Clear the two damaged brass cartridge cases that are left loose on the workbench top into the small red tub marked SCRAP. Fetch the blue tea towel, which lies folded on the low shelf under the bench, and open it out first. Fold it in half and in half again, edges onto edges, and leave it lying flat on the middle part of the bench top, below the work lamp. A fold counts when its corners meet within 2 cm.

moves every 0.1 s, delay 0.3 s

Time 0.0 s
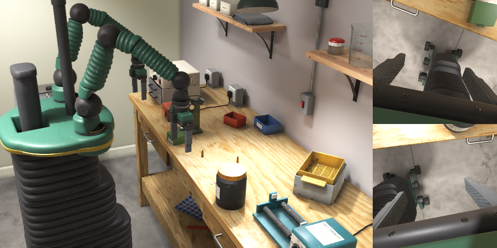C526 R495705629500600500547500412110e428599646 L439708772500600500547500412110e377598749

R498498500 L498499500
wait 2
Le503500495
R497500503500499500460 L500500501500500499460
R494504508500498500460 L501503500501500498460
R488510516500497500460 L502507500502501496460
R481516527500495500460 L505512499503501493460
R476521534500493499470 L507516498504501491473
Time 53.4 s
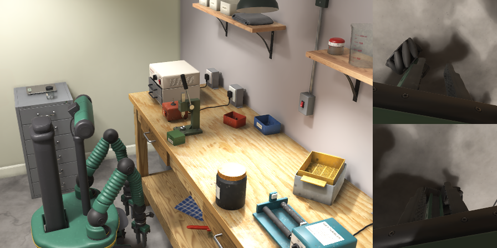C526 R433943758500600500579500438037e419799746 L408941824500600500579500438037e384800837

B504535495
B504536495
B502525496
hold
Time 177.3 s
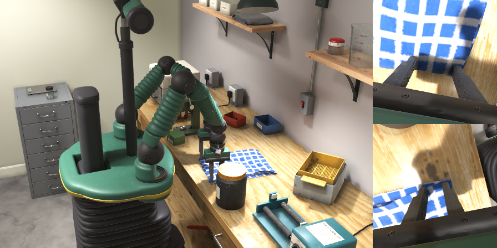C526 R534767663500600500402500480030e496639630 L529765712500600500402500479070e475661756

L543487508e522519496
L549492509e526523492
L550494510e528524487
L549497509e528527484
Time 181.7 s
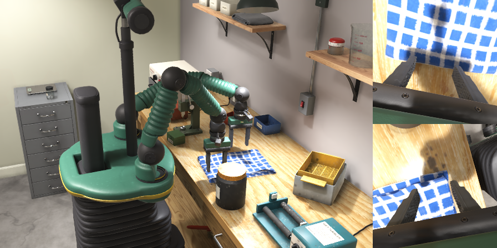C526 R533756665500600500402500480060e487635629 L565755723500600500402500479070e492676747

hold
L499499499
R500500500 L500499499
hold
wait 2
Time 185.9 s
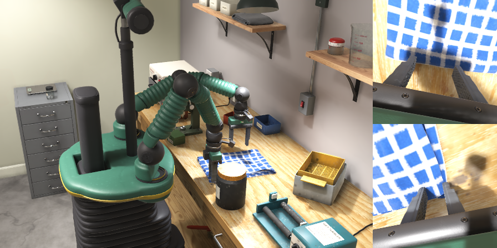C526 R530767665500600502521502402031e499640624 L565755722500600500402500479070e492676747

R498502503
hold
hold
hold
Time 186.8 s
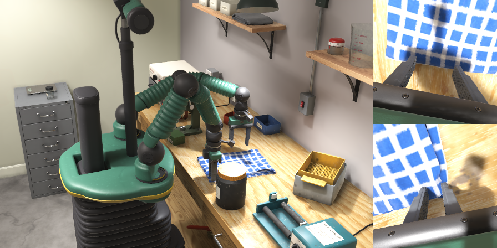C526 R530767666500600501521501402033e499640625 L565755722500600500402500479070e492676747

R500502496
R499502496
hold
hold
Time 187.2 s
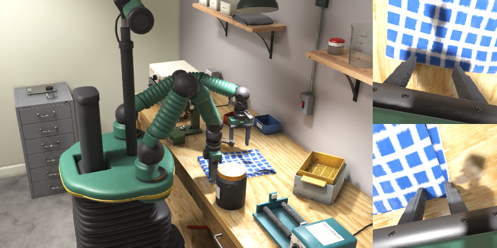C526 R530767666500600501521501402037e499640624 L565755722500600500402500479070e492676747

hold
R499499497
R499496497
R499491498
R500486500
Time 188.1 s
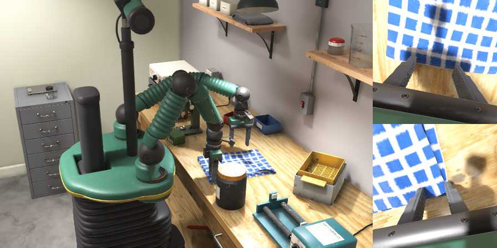C526 R530763665500600501521501402038e495638623 L566755722500600500402500479070e492676747

R500490500
hold
hold
R499499500
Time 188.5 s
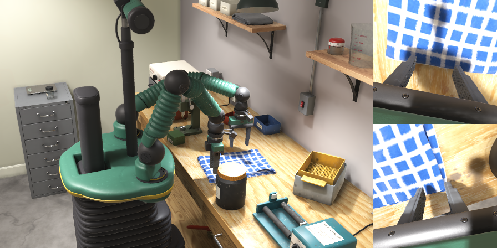C526 R532755665500600501521501402038e489636623 L565755722500600500402500479070e492676747

R499499500500500500482 L499499499500500500460
L504499493498498499460
R499500500 L511499484496495498460e507510495
R499501500 L520499473494490496460e511513489
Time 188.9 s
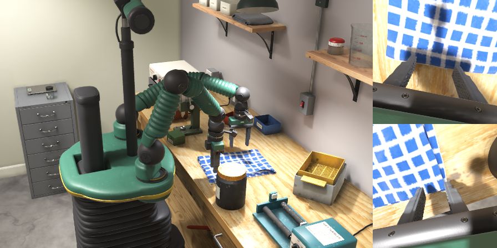C526 R532755665499600501521501402038e490636623 L565755722500600500402500479070e492676747

R500502500 L528500464491487495472e514515483
R500502499 L532499459490486494500e514517480
R499502499 L532499458489485494500
R499502500 L532499458489485493500
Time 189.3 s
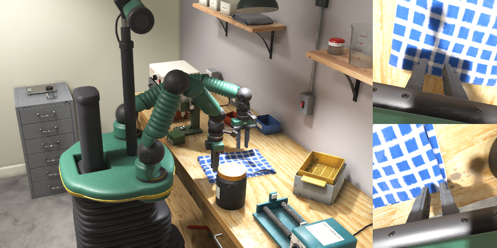C526 R532756665499600501521501402020e491636622 L572755714504600493405502469016e496681742

R499502500499500499500 L533498459489485493500
R499502500 L533498459489485493500
R499502500 L532499460490485494500
R500504500 L526503468492488495500
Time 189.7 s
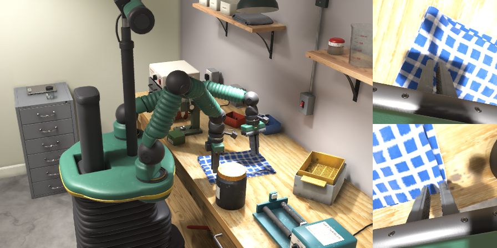C526 R532757665499600501521501402020e492636623 L586755696515597480414503449008e502687732

R499507500 L519507476494491495500
R499510501 L512511486496494497500
R499511501 L506514494497497498500
R498511501 L501516499
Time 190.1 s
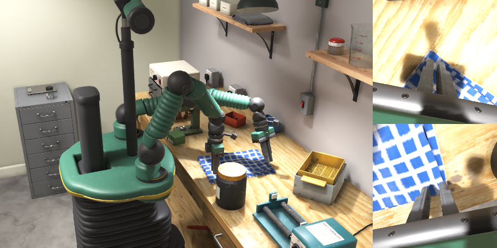C526 R532759665500600500521500402020e494637623 L598757681526592471425500434008e505694721

R498510501 L499516501
R498508501 L498513501
R499506500 L498509501
L498504500
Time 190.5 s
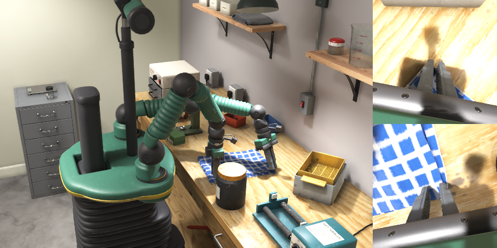C526 R532765665500600500521500402020e499639624 L601763678529591469428500431008e506698721

R499500500
R498500500
R496500500
R495499499
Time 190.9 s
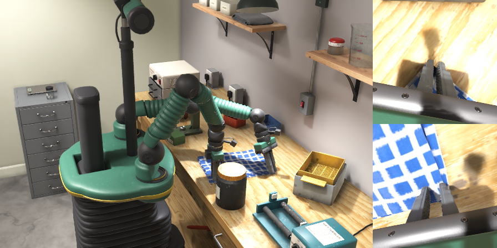C526 R532767665500600500521500402020e500640624 L601766678530590469428500431008e506699721

R495499499
R495499499
R495499500
hold
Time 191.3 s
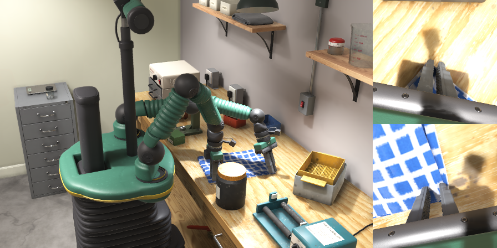C526 R531767665500600500521500402020e499640624 L601766678530590469428500431008e506699721

R498500500
hold
hold
R498499500
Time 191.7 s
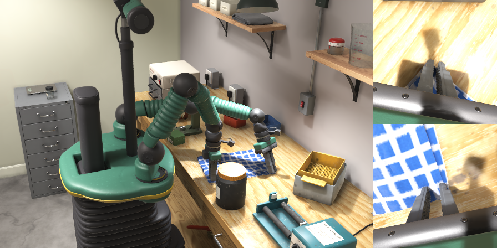C526 R530767665500600500521500402020e498639624 L601766678530590469428500431008e506699721

R497499500
R497496500
R498492500 L498502501
R500488500 L498497501
R501486500500501500540 L498491501501500500540
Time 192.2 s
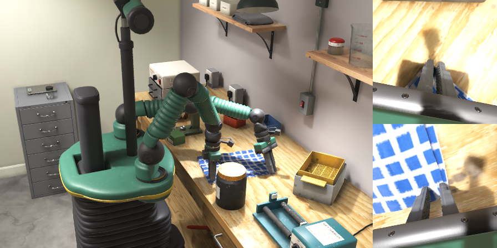C526 R529767665500600500521500402020e498639624 L601766678530590469428500431008e506699721

R500485501500500500540 L496484503501500500540
R501484501500500500540 L492477506500500500540
R504481502499500500530 L486471513500500500540e493479524
R507478503 L481469519500500500532
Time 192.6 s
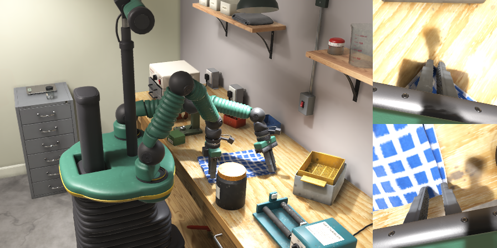C526 R529762665500600500521500402039e493637624 L601763679529591470428500431024e505697722

R506481503500500500500 L482473518
R504487502 L486480513
R501493500 L492489506
hold
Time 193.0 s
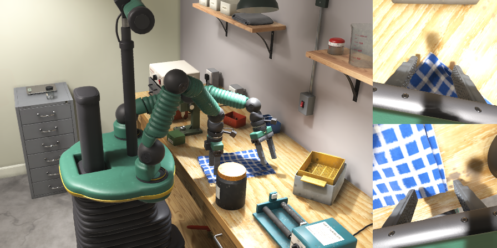C526 R532754665500600500521500402069e489635624 L595752685530591470428501430070e501686733

hold
hold
R500495500500500500520 L494495505500500500520
R501490500 L489491511
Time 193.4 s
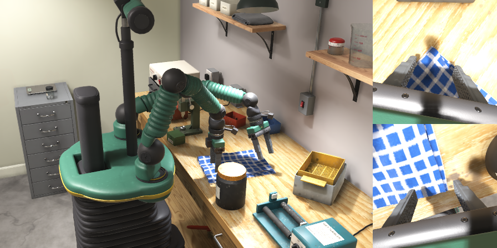C526 R533752665500600500521500402069e488635624 L593750686530591470428500430070e500684735

R502483501 L482484519
R503478501 L475479527
R504474501 L470476532
R505473500 L469476534e472481532
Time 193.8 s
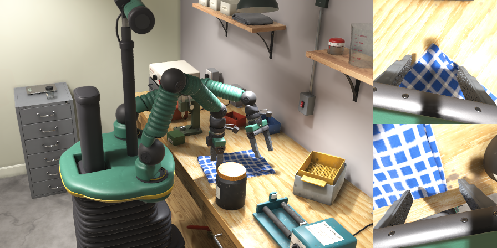C526 R534749665500600500521500402089e486634624 L590747690530591470428501430090e496679741

R506473500 L469476534
R506473500 L469476533
R505474500 L470476532
R504476500 L472477530
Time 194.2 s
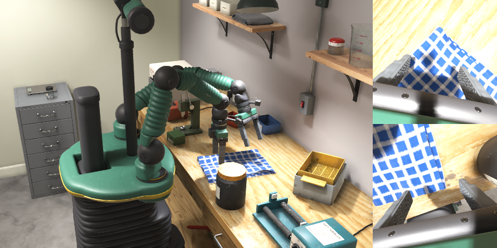C526 R536738666500600500521500402089e480633626 L577737704530591470428501430090e484670754

R503482499 L478482522
R502488499 L486489514
R501494499 L494495506
L498497501
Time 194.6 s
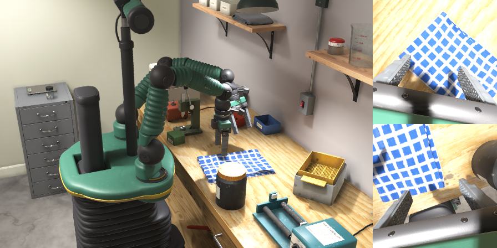C526 R539729666500600500521500402089e476632627 L566728717530590470428501430090e472663761

R500499499 L499498499
hold
hold
hold
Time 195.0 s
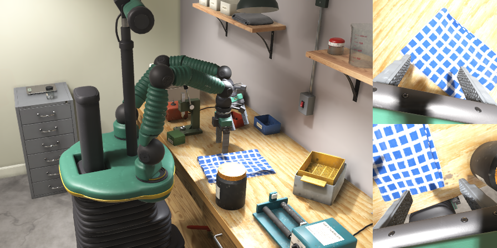C526 R539728666500600500521500402089e476632627 L565728718530591470428500430090e470662762

hold
hold
hold
hold
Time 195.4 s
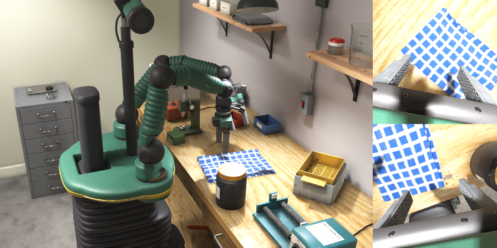C526 R539728666500600500521500402089e476632627 L565727718529591470428500430090e470662762

hold
hold
hold
hold
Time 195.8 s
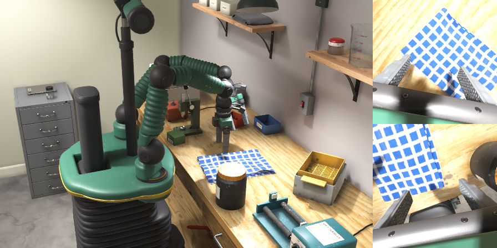C526 R539728666500600500521500402089e476632627 L565727718529591470428500430090e470662762

done
